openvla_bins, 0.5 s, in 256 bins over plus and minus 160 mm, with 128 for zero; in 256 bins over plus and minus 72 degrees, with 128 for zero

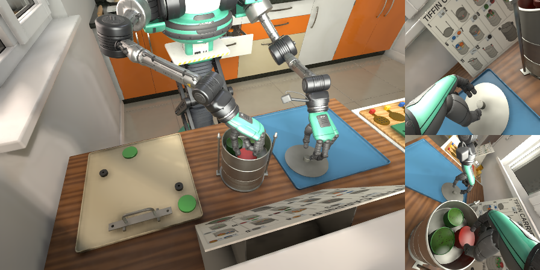R 127 48 606, 4 83 55, 99 3 -12, 19, tips 15 22 124, 15 69 125, 6 43 74, -10 41 66, -21 39 59. L 365 53 723, 5 72 70, -18 -68 71, 35, tips 15 -22 124, 23 -72 125, 7 -72 126, -10 -40 66, -21 -39 59. Base. Camera 624, -5 -71 -70

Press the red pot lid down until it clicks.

129 137 138 129 129 128 49 128 129 128 128 130 129 128 128 129 128 128 129 128 128 129 128 128 128 128 128 128 94 128 128 128 128 128 128 128 128 128 128 128 128 128 128 128 128 128 128
